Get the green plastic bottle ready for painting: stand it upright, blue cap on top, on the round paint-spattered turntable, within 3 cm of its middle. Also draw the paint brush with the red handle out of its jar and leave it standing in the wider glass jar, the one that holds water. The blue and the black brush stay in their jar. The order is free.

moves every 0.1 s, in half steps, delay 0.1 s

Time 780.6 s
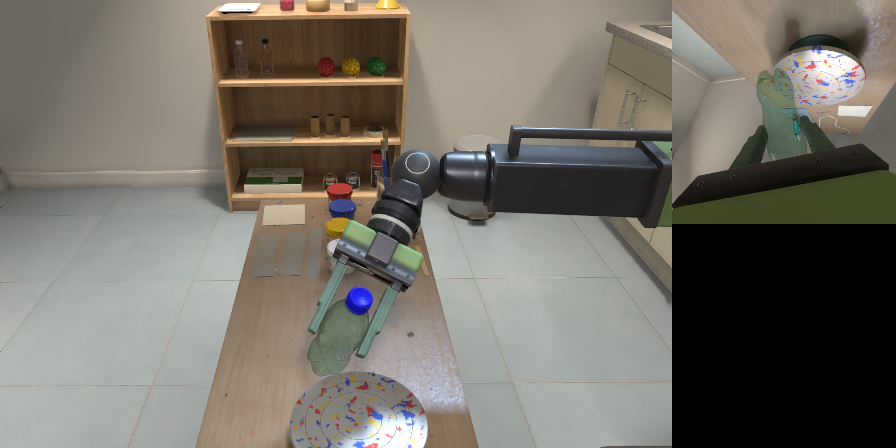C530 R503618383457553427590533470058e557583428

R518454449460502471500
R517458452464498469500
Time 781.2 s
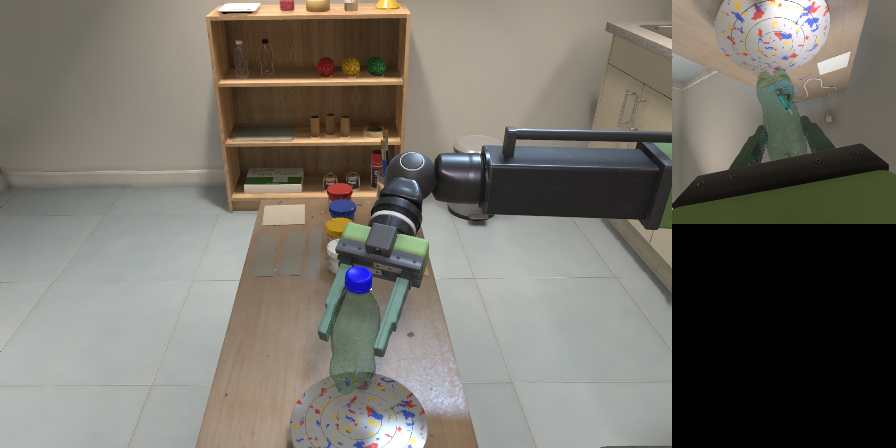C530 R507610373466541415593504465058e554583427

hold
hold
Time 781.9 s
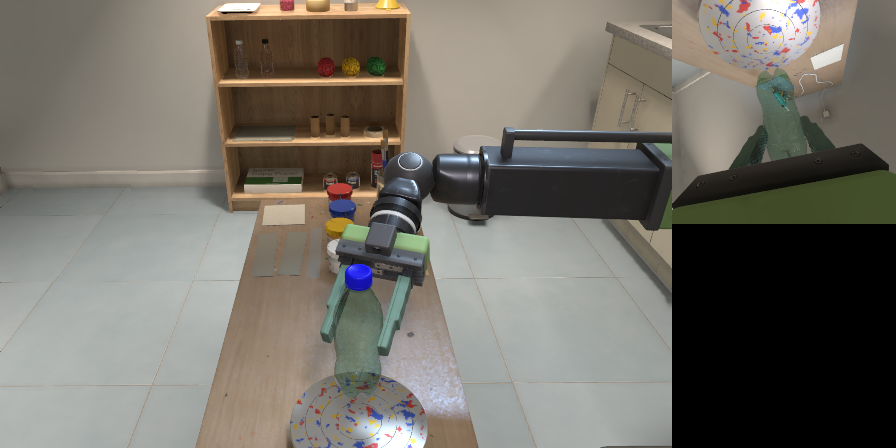C530 R507610372468539414594500465058e554584427

R500562500e499554498
R500568500e499560498
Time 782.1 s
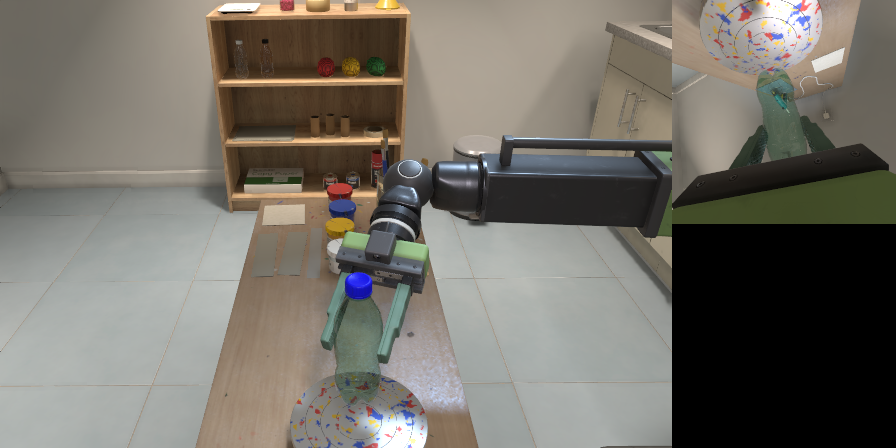C530 R507613372468539414594500465058e554586427

R500566500e499562498
R498554501e500556500
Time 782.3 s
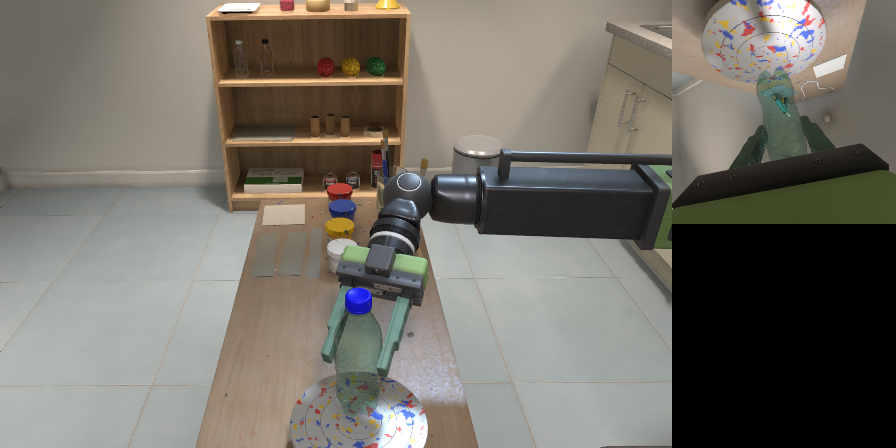C530 R507618372468539414594500465058e554591427

hold
R500516500
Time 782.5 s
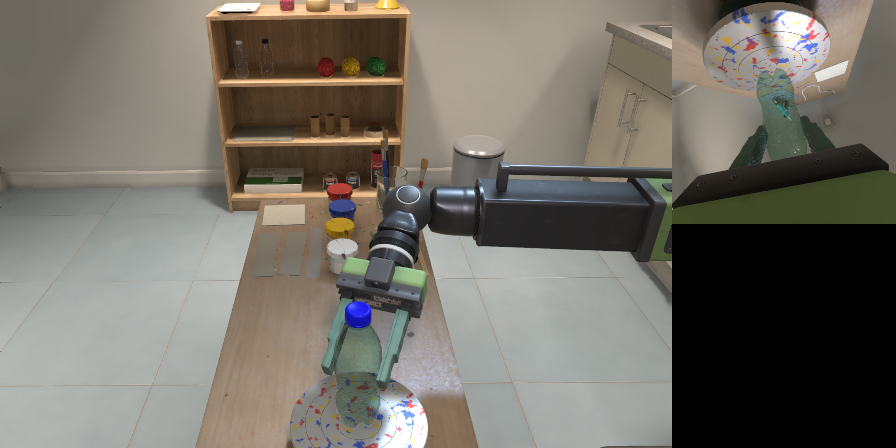C530 R507623372468539414594500465058e554595427

R500504500
hold
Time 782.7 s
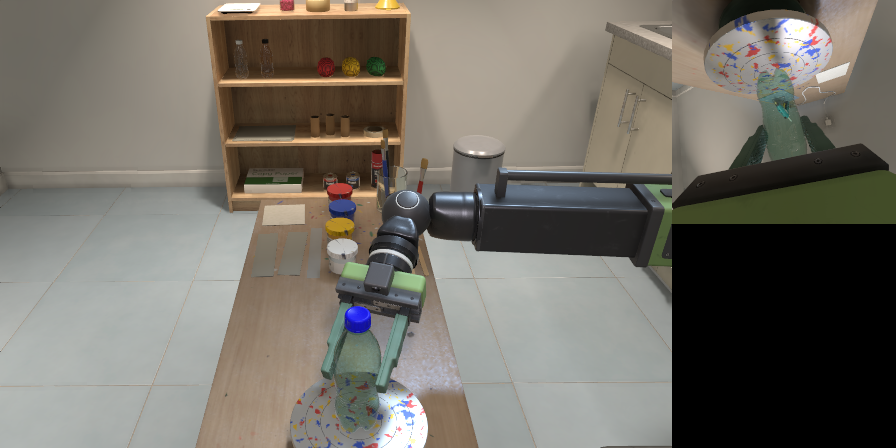C530 R507624372468539414594500465058e554598427

hold
R500500500500500500540
R500500500500500500540
R500500500500500500540
R500500500500500500540
R500500500500500500540
R500500500500500500540
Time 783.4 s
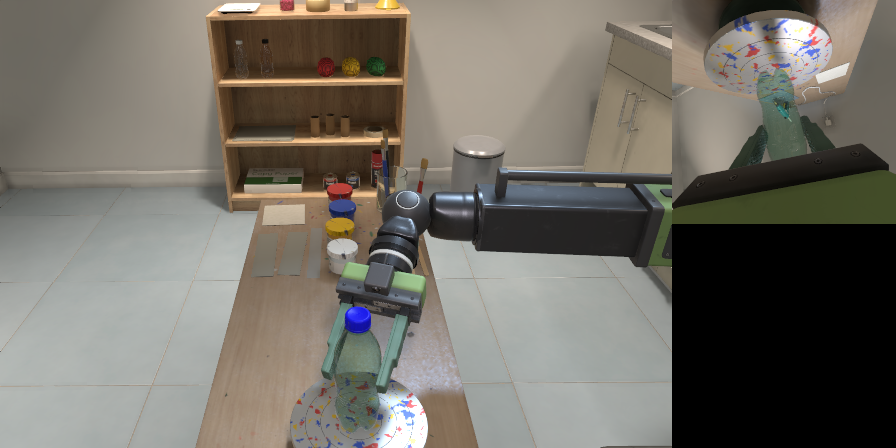C530 R507624372468539414594500465058e554598427

R500500500500500500537
hold
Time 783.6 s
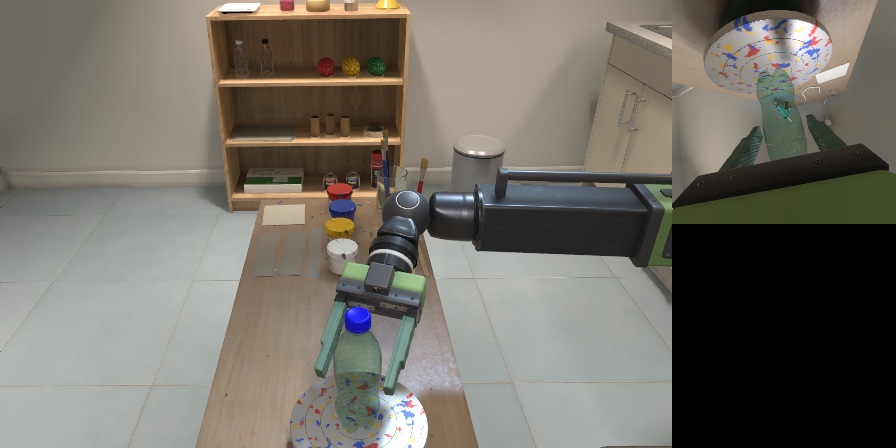C530 R507624372468539414594500465083e554598427

hold
hold
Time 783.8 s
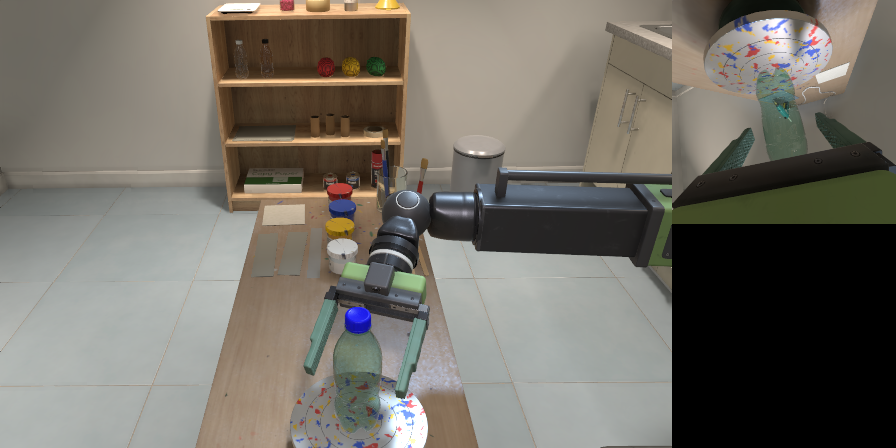C530 R507624372468539414594500465106e554598427

R503500507
R510500524
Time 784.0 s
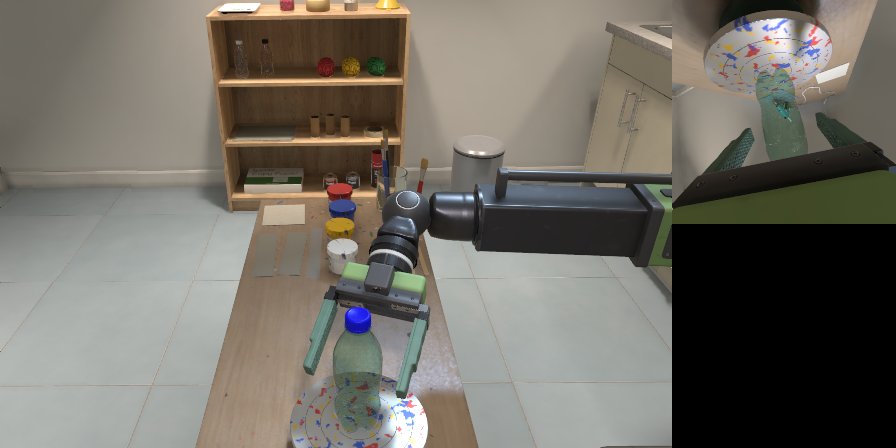C530 R507624372468539414594500465106e554598427

R518500551
R531500582
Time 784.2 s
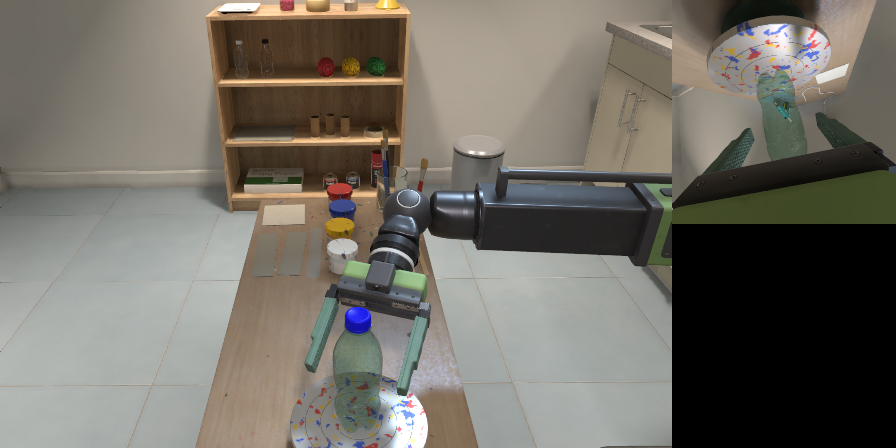C530 R509624375468539414594500465106e555598429

R539500607
R545500622
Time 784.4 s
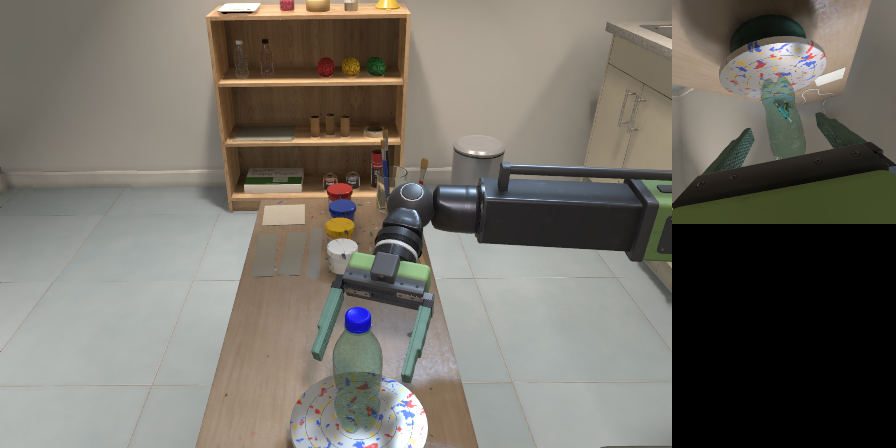C530 R511624382468539414594500465106e558598436

R543500618
R538500599
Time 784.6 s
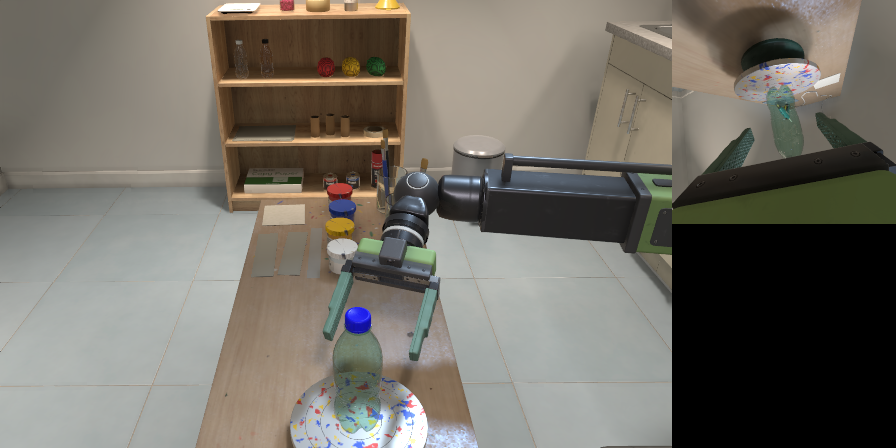C530 R514624390468539414594500465106e559598440

R529500572
R516502541
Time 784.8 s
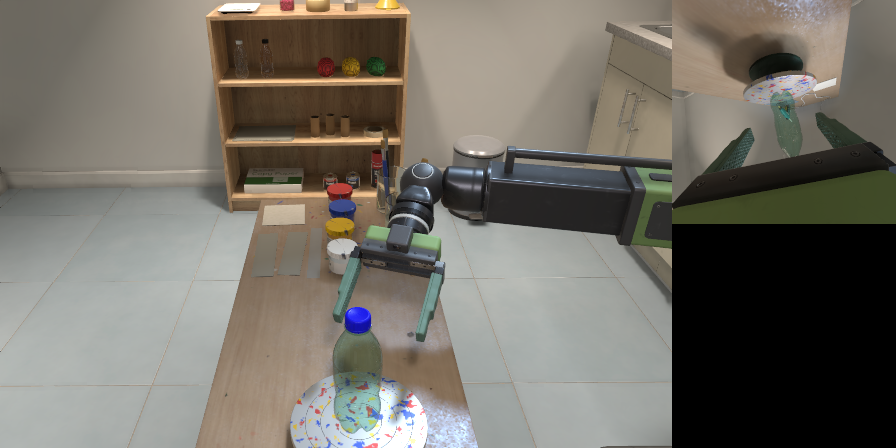C530 R518624399468539414594500465106e563598450

hold
hold
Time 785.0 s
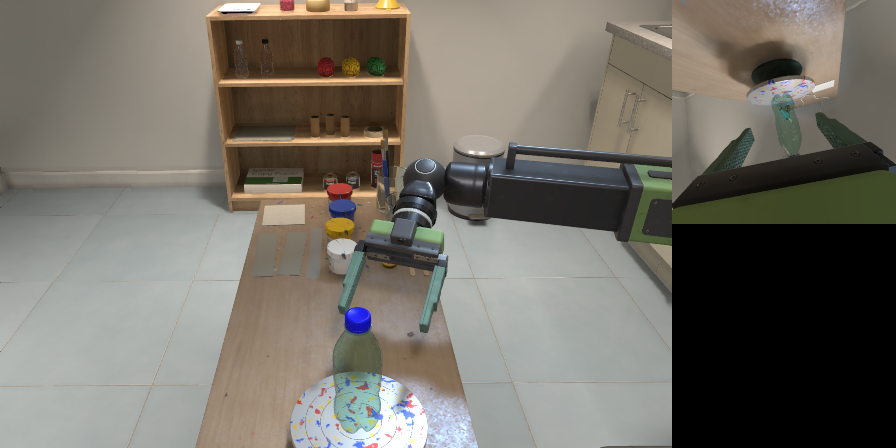C530 R518624401468539414594500465106e564598452

hold
hold
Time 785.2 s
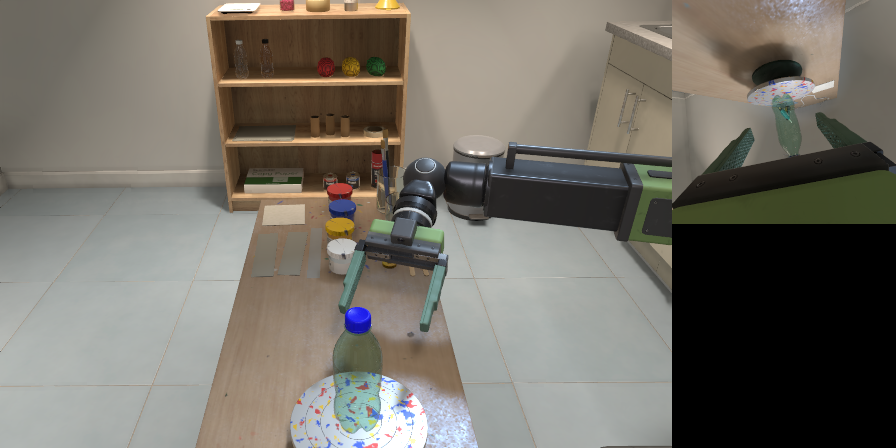C530 R518624402468539414594500465106e564598452

hold
hold
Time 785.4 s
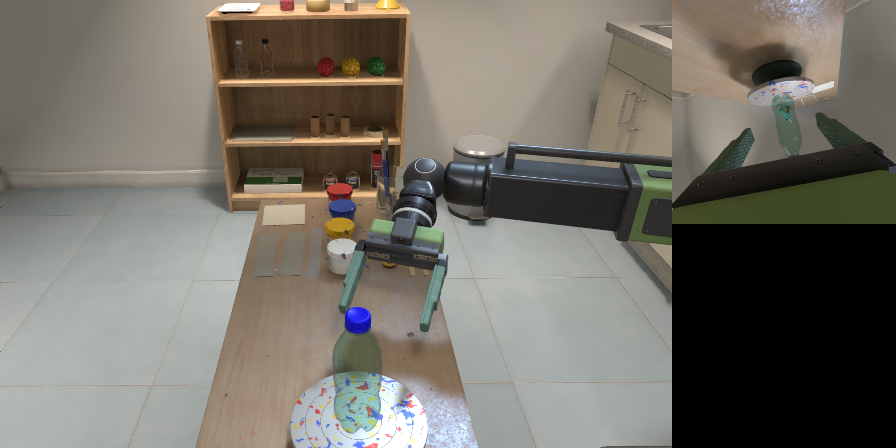C530 R518624402468539414594500465106e564598452

hold
hold
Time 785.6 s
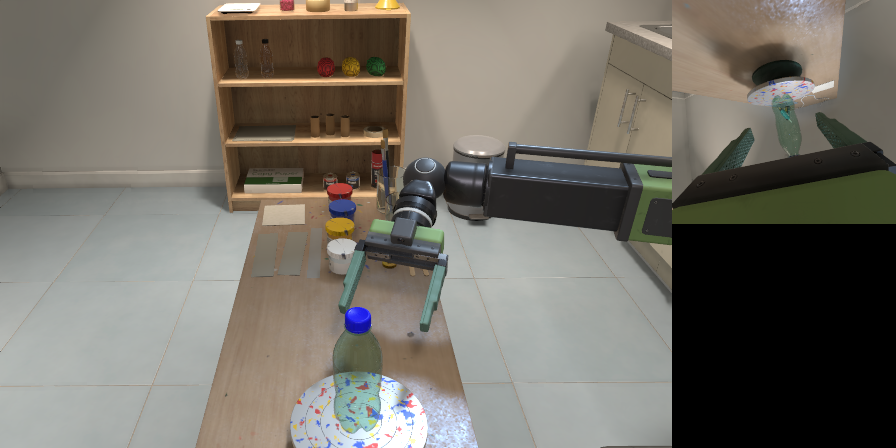C530 R518624402468539414594500465106e564598452

hold
hold
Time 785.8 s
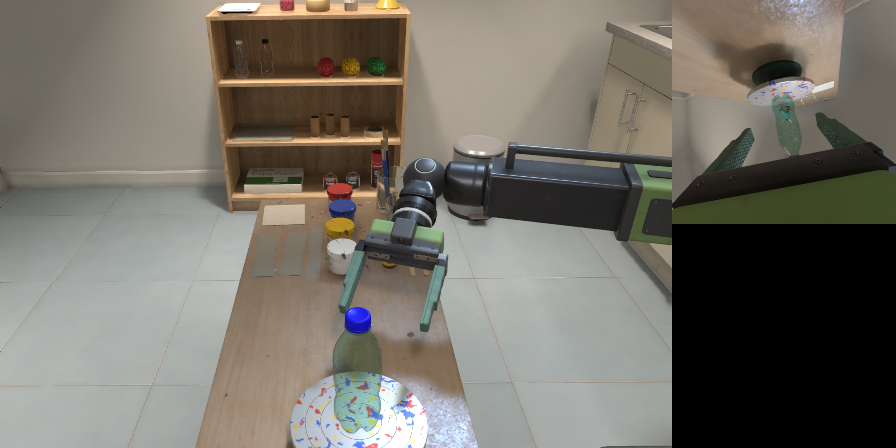C530 R518624402468539414594500465106e564598452

done
